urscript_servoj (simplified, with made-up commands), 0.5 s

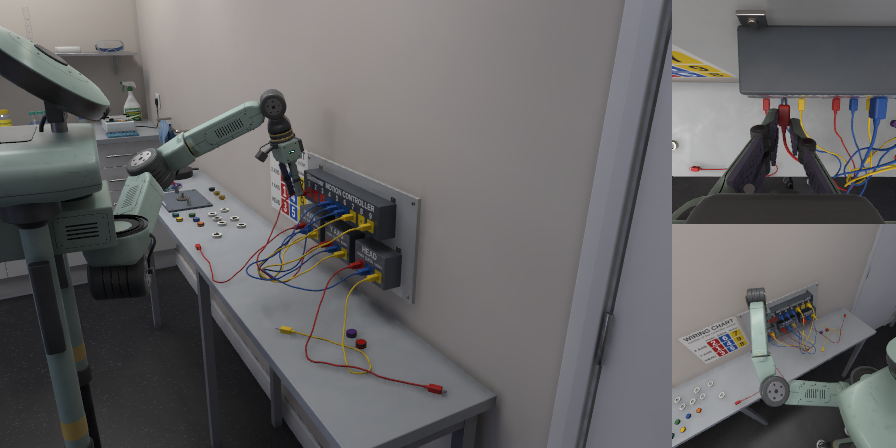R joints -76 109 64 86 77 102 158, 712 255 256, 26 2 -97, 9 -100 0, 14. Torso joints 598. Base. Camera 212 -1123 678, 39 86 -34, 91 -41 1
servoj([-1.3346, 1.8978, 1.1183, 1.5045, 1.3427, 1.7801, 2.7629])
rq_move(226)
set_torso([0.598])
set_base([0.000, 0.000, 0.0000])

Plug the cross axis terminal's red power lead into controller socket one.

servoj([-1.3224, 1.8983, 1.1245, 1.4892, 1.3502, 1.7734, 2.7683])
rq_move(255)
